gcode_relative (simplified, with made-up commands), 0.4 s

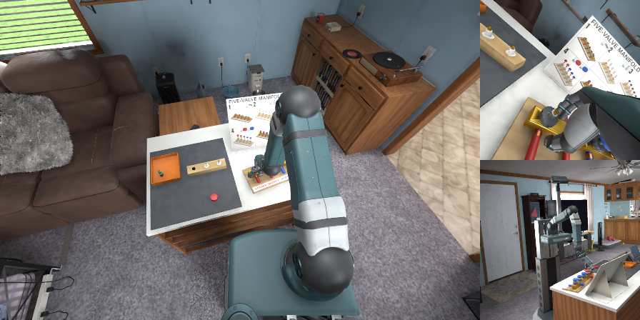R 530 75 878, 0 0 -100, 99 12 0, 41, tips 15 18 125, 23 75 125, 6 74 125. Base. Head 0 56. Camera 11 173 1744, 56 0 -83, 0 -100 0

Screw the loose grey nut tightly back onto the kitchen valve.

G91 G1 X-2.8 Y19.5 Z-1.2 A-11.7 B-2.1 C18.9 S42.7
M100 (index) 0.3 2.6 0.2
M100 (middle) -1.1 -0.1 0.5
